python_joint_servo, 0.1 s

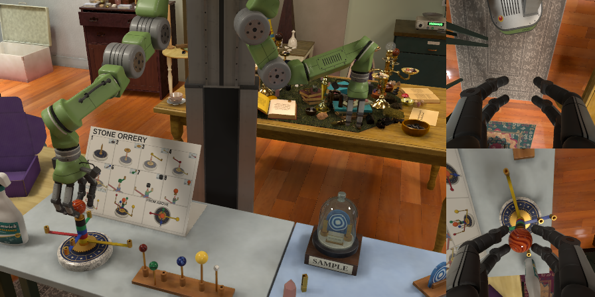R joints 15 15 48 22 33 -103 37, 577 -330 162, 0 0 -100, 94 -33 0, 36, tips 19 -26 146, 18 26 146, -18 26 146, -18 -27 146. L joints 102 -33 49 93 127 139 14, 23 479 195, 0 0 -100, -98 18 0, 40, tips 18 28 147, 18 -28 147, -18 -28 147, -18 28 146. Torso joints 814. Base. Camera 1533 123 847, -88 -6 -46, -7 100 0
right.servo_j([0.263, 0.266, 0.843, 0.391, 0.567, -1.806, 0.642])
right.gripper.move(0.036)
right.move_thumb(0.019, -0.026, 0.146)
right.move_index(0.018, 0.026, 0.146)
right.move_middle(-0.018, 0.026, 0.146)
right.move_ring(-0.018, -0.027, 0.146)
left.servo_j([1.777, -0.582, 0.853, 1.621, 2.213, 2.428, 0.249])
left.gripper.move(0.040)
left.move_thumb(0.018, 0.028, 0.147)
left.move_index(0.018, -0.028, 0.147)
left.move_middle(-0.018, -0.028, 0.147)
left.move_ring(-0.018, 0.028, 0.146)
torso.move(0.814)
base.move(0.000, 0.000, 0.000)

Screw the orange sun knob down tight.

right.servo_j([0.263, 0.266, 0.812, 0.442, 0.582, -1.835, 0.202])
right.move_thumb(0.018, -0.027, 0.146)
right.move_index(0.018, 0.027, 0.146)
right.move_ring(-0.018, -0.026, 0.146)
left.move_index(0.018, -0.028, 0.146)
left.move_middle(-0.018, -0.028, 0.146)
